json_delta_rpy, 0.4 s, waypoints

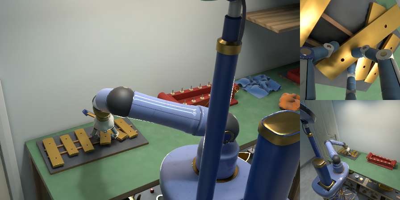R 583 175 45, 36 -21 -91, 2 -97 23, 34, tips 0 -31 146, 10 6 139, -25 19 146. Base. Camera -628 735 1042, 71 -47 -52, -53 -85 4

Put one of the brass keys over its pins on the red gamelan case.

{"arm": {"position": {"x": -17.9, "y": 12.2, "z": -0.5}, "rotation": {"roll": 2.3, "pitch": 0.2, "yaw": 11.9}, "grip": 0.14, "thumb": {"thumb_x": -1.0, "thumb_y": 25.0, "thumb_z": -11.0}, "index": {"index_x": 7.9, "index_y": 6.8, "index_z": 6.4}, "middle": {"middle_x": 21.9, "middle_y": -32.0, "middle_z": -19.0}}, "base": {"forward": -0.1, "left": -0.1, "turn_left": 0.0}}
